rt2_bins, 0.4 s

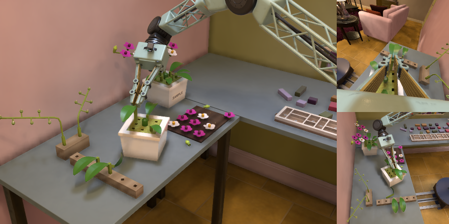R 941 73 233, -26 79 -56, 95 32 1, 9. Camera 65 1077 921, 51 -71 -49, -81 -59 1

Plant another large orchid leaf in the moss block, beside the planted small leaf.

0 120 117 113 130 129 136 255
